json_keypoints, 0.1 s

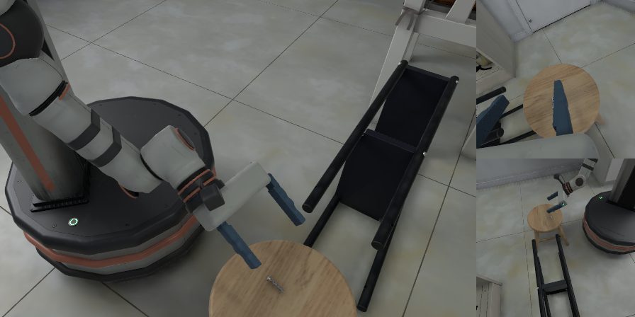R 258 -418 390, 48 -72 -50, -83 -56 0, 96. Camera 183 -688 912, 13 67 -73, 98 -20 -1
{"arm": {"points": [199.9, -332.1, 449.6, 306.2, -386.2, 390.1, 209.8, -450.7, 389.7]}}

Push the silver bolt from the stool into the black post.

{"arm": {"points": [199.7, -332.4, 423.2, 306.0, -386.6, 363.7, 209.6, -451.1, 363.4]}}
